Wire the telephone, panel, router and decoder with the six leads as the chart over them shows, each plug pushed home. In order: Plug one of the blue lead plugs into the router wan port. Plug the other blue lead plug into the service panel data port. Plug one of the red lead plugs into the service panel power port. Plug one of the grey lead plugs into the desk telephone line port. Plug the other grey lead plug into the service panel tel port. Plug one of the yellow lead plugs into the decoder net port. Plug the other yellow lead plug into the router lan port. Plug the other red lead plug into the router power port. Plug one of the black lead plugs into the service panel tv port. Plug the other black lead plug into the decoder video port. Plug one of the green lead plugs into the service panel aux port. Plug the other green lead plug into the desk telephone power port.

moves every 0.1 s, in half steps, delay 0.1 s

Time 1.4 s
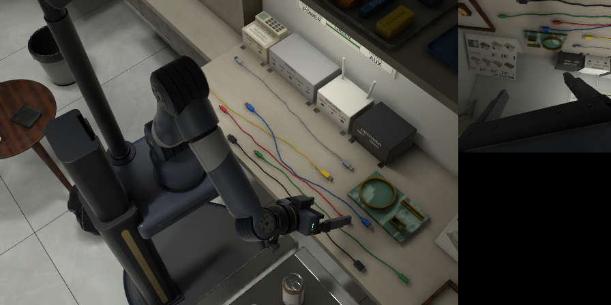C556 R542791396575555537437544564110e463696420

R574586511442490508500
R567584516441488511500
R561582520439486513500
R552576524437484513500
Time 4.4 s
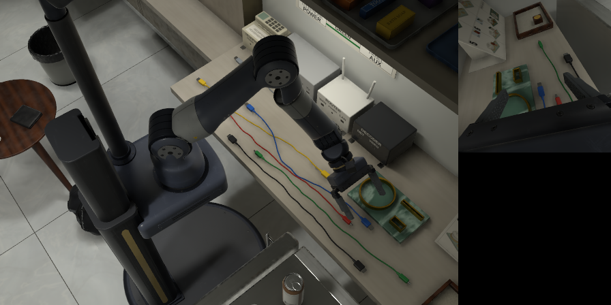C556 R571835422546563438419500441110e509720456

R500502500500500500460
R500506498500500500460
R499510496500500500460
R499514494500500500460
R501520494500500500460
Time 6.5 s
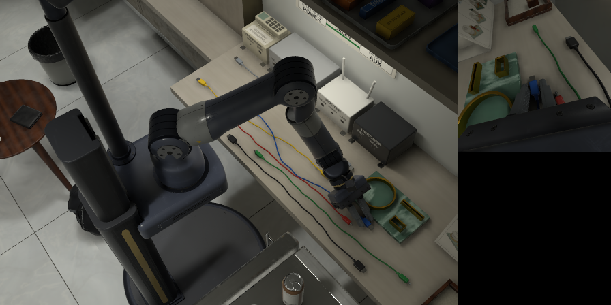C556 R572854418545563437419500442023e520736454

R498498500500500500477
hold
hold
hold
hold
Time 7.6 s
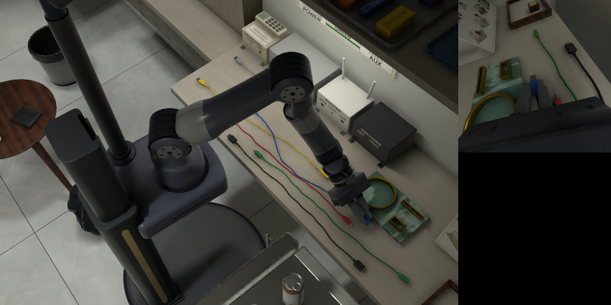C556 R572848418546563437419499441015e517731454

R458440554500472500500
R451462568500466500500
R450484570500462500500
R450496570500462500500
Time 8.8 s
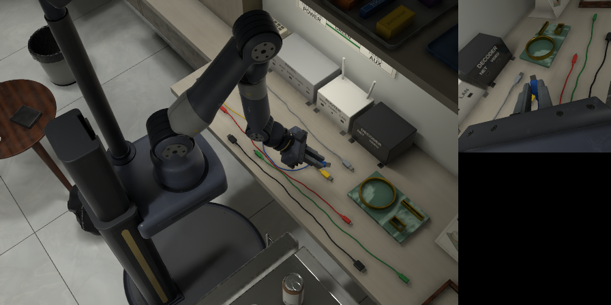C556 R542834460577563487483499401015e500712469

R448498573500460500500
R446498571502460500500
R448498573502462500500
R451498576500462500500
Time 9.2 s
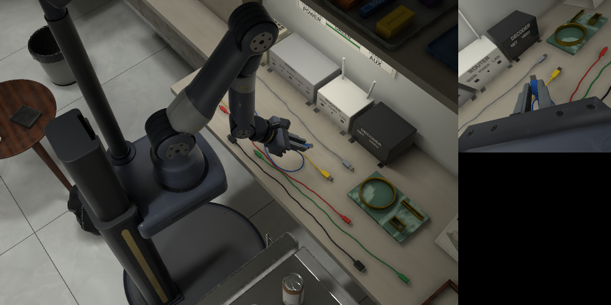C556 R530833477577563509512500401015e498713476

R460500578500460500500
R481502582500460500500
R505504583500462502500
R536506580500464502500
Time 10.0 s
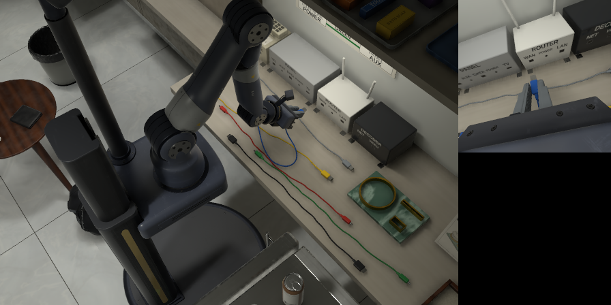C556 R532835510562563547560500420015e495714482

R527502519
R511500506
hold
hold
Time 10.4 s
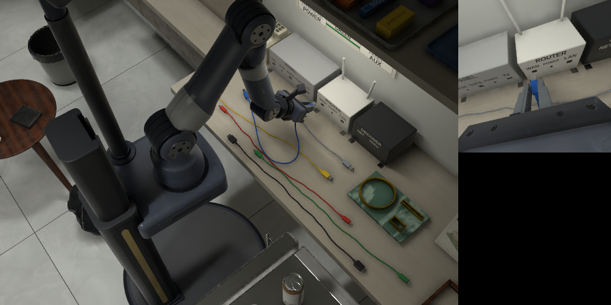C556 R539836515561563548562500421015e496715483

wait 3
R500498498
hold
hold
R504512501
R510526506
R517538511500498500500
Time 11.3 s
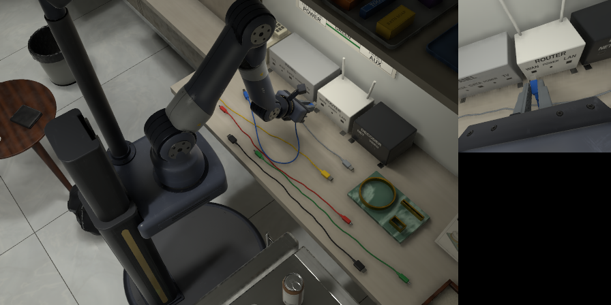C556 R539837515561563548562500421015e497716484

R519538514
R517526513
R514510509
R512500508
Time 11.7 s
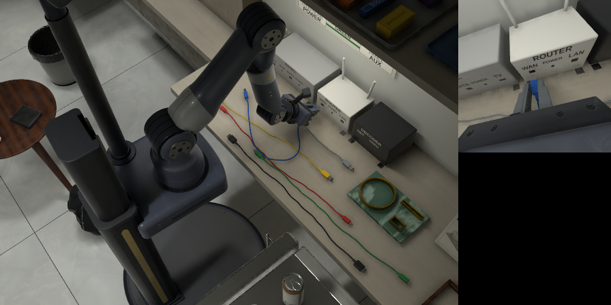C556 R543844518561563548562500422015e502723487

R510498506
R510498508
R510498508502500500500
R512498508
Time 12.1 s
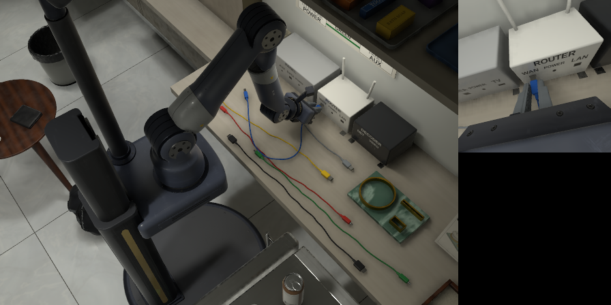C556 R546845520561563548562500422015e502723487

R514498509502500498500
R517498511
R519496512
R521496514503500495500
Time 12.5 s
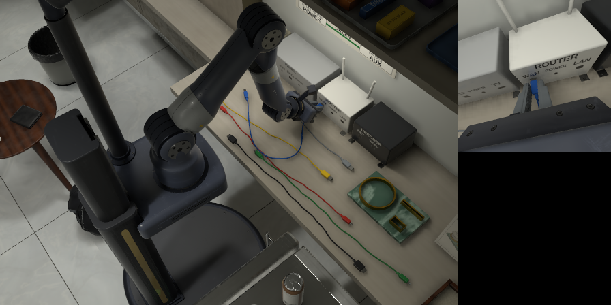C556 R547845521560563548563500422015e503724488

R519496514
R519496514505500495500
R519496512
R514496507503500495500
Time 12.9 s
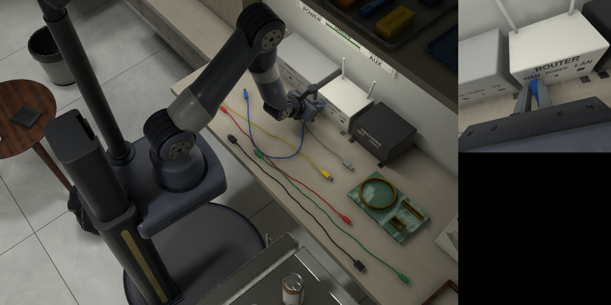C556 R548845522561563548562500422015e503724488

R507498503502500498500
R502498500500500500500
R497498497
hold
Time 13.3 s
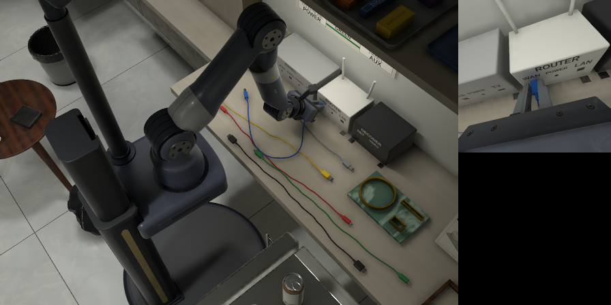C556 R548845522560563548563500422015e503724488

R497498497
hold
hold
R497498497500500500517
hold
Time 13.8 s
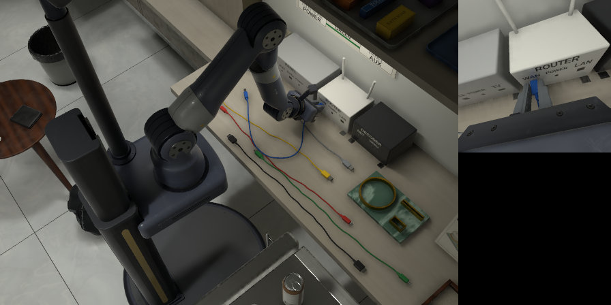C556 R548845522561563549563500422015e503724488

hold
hold
hold
hold
R497494497
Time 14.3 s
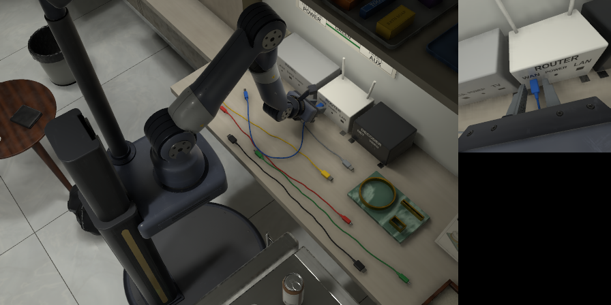C556 R547845522561563548563500422032e503724488

R495486495
R486470493
R476456491500498500500
R460448496500488500500
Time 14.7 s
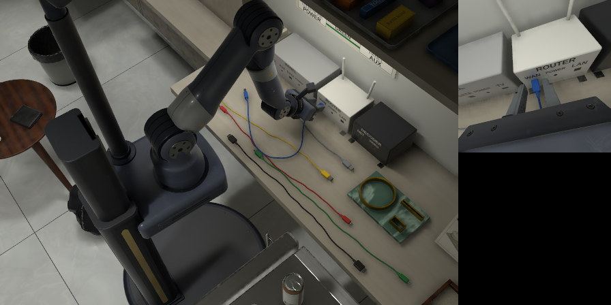C556 R546840521561563549563500422032e500721486

R444450504500474500500
R433462512500466500500
R429476521500462500500
R428488528500460500500
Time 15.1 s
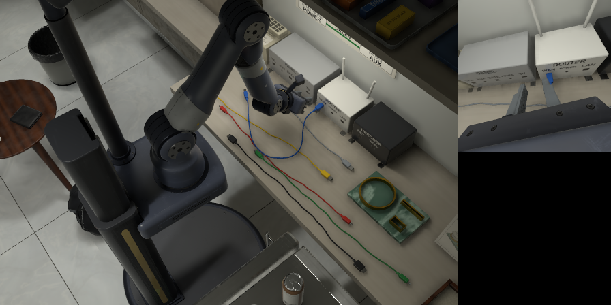C556 R533831522550563559576500435032e493711481

R429496530500460500500
R429500530502460502500
R429500530502460502500
R428500528500460500500
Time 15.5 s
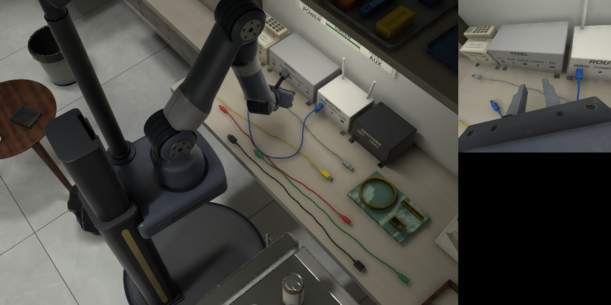C556 R518830529531563571592500460032e491709481

R426498528500460500500
R428500528500462500500
R428502528500462502500
R428510528500460502500
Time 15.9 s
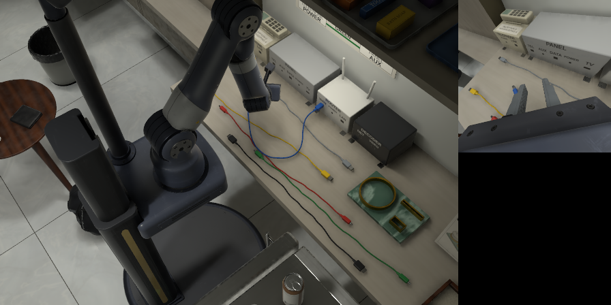C556 R502831535509563577599500488032e489709484

R432520527502462500500
R444534524502470500500
R461544521500482500500
R479542515500490500500
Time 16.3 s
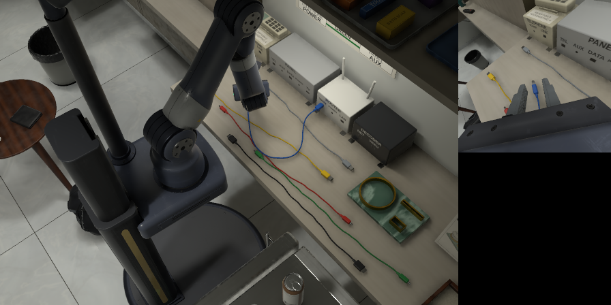C556 R489836541490563577599500513032e490713491

R491530506
R498516500
hold
R500500498
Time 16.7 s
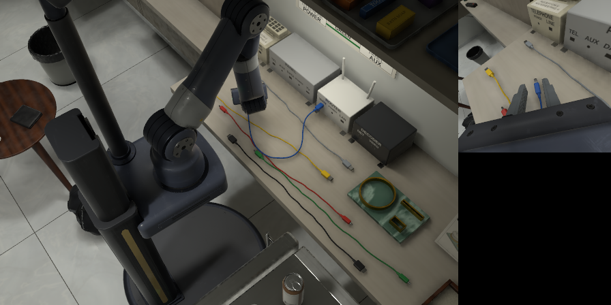C556 R487842542488563577599500515032e493720496

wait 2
R499504504
R500510508
R501522516500502502500
R504530520
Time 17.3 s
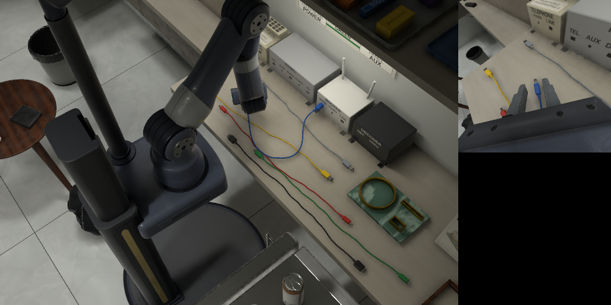C556 R487843544488563577599500515032e493722498

R503534516
R501528506
R500518500
R500508498
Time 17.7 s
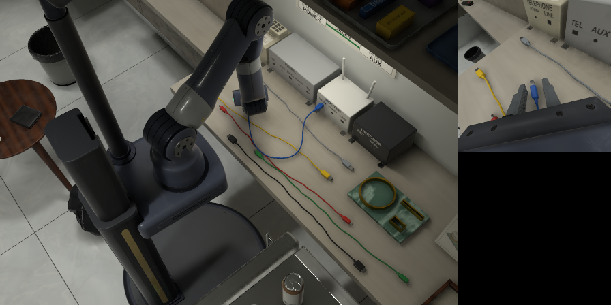C556 R488850547488563577599501515032e496728503

R504502499
R506500499
R508498498
R508494500
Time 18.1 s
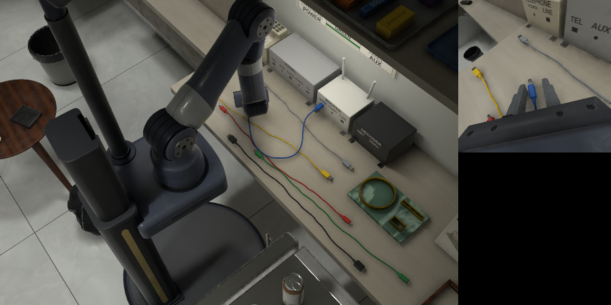C556 R488851547488563577599500514032e497730503

R508492500
R510494500
R510496500
R510496500
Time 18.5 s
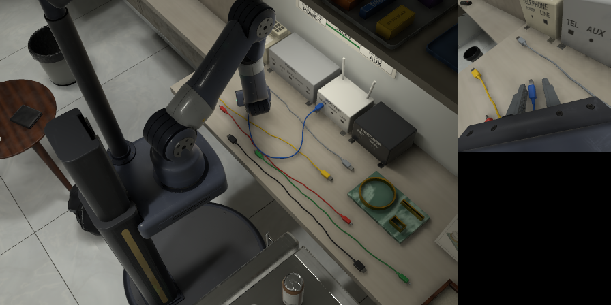C556 R490850547488563577599501514032e497729502

R503488497
R497480497
R490480494
R488484490
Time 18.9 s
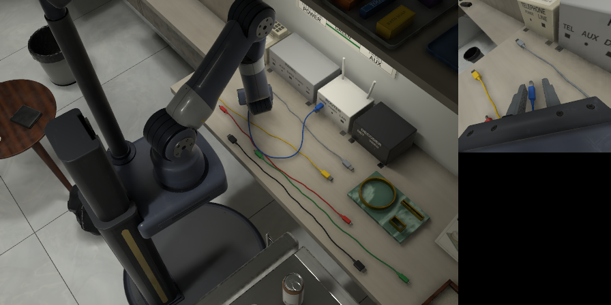C556 R491848547489563577599500514032e496727500

R490490492
hold
hold
hold
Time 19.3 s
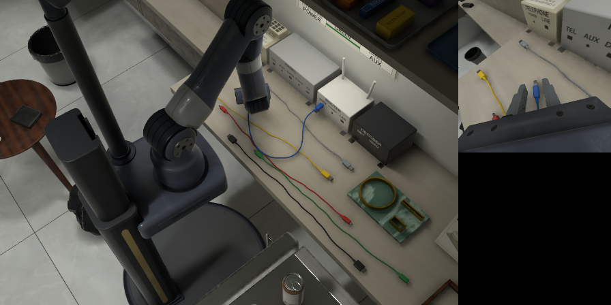C556 R490846546489563577599500514032e495724499

R498502498500502500500
R494504499500506500500
R490508502500514500500
R488514503500518500500
R492518500500514500500
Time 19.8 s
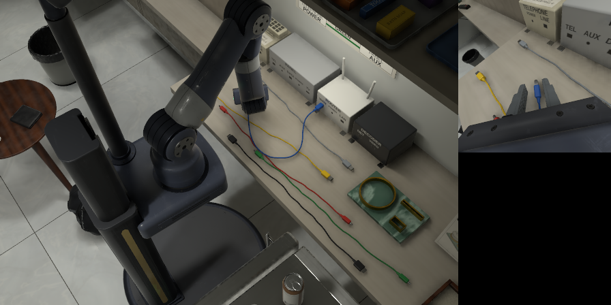C556 R489847546493563577600501509032e494726502

R495520497
R500516498500502500500
R500508500
R496502499
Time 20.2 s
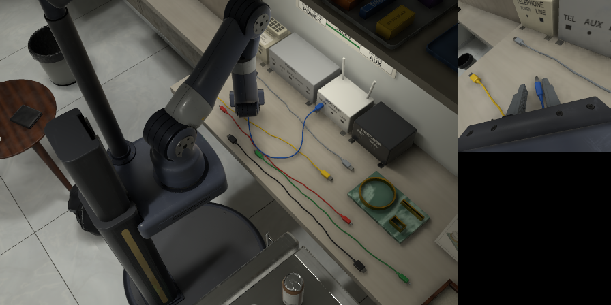C556 R488851546498563578600501503032e494730506

R493498497
R491496498
R494494499
R494494499
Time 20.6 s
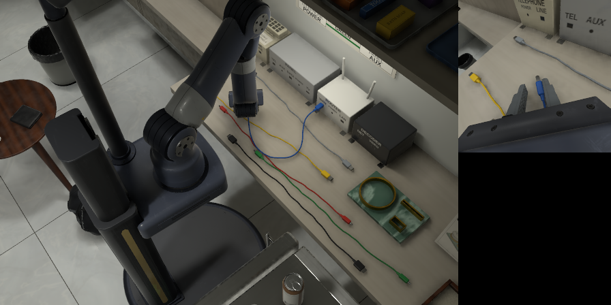C556 R486852546498563577600501502032e493730507

R491496498
R491496498
R491496498
R489496498
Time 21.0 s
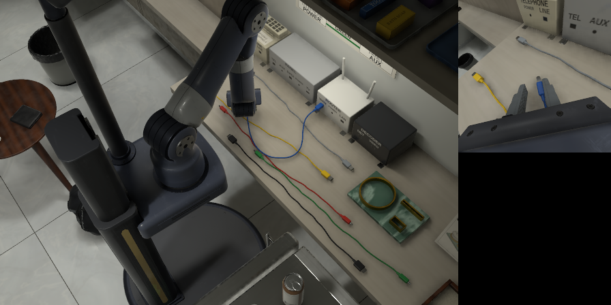C556 R485851547498563577600501503032e492729507

R489496498
R495488497
R503480495
R511480494
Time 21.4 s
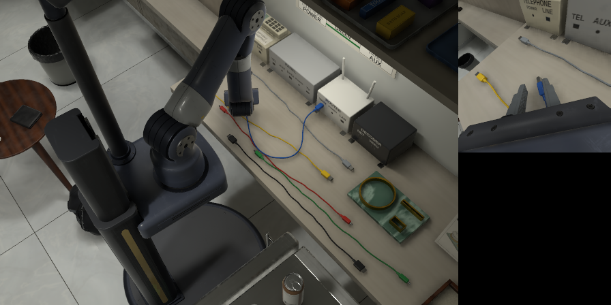C556 R483850546498563577600501503032e491728507

R515484493
R511490496
hold
hold
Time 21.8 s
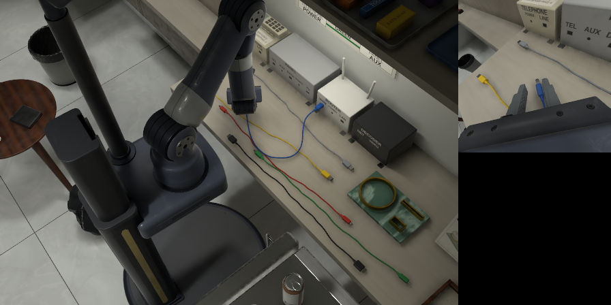C556 R486846545498563577600501503032e491725504

hold
R501500494499500496482
R500500490496500493500
R501502484491500488500
R502506481486500483500
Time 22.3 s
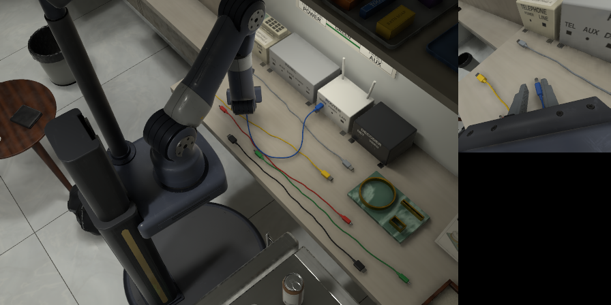C556 R486846545499564577600498503023e491724504

R506512480481500478500
R506520480478502476500
R503524485484502483500
R500524492492500491500
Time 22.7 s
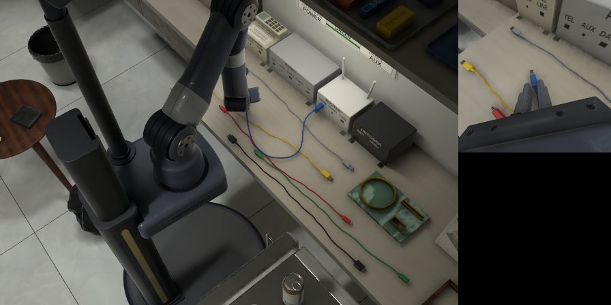C556 R487849541510573568598483503014e485722506

R500516498
R500508500
hold
hold
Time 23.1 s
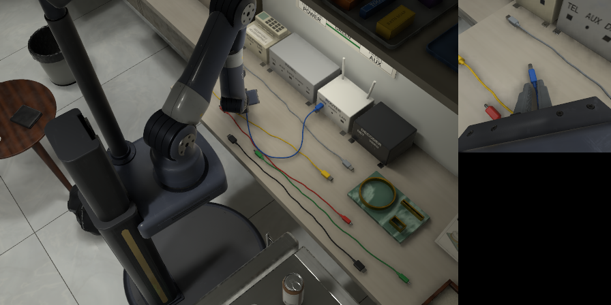C556 R487853540513575565598479504014e485725509

R500498498500500500486
hold
hold
hold
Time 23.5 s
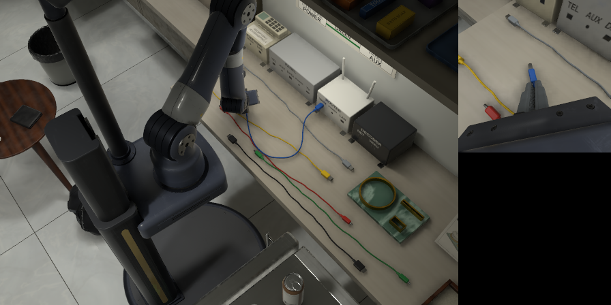C556 R487853540513575565598479504003e485725509

hold
R500498498499500506500
R500498498497500515500
R502498500493500526500
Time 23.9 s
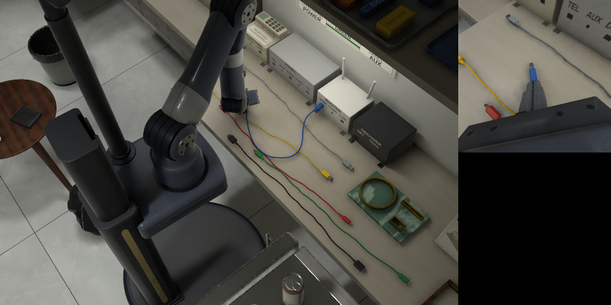C556 R487853540512575565598481504002e486725509

R502496500493500532500
R503496497491502533500
R502496498491502533500
R502496500491502535500
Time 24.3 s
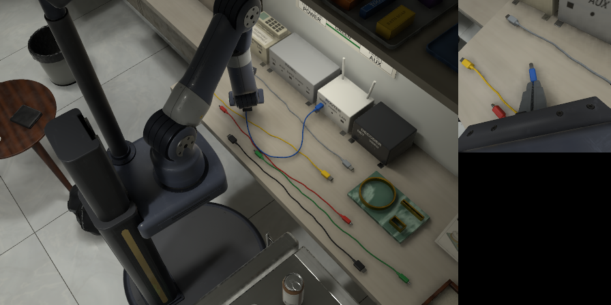C556 R487853540495579560600503504002e488721503

R502496500491504535500
R502498498491504535500
R500498498493504534500
R502498498491504535500
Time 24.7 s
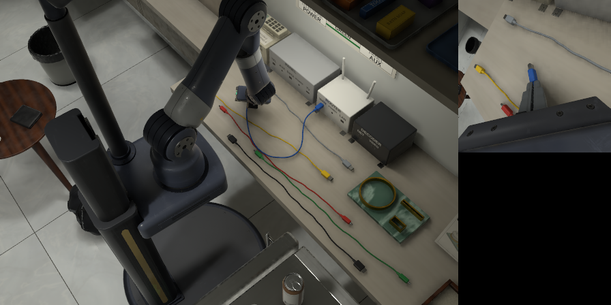C556 R487852540476580555596529501002e492722499

R500498498491504535500
R500496500491506535500
R500496500491506535500
R500498498491506535500
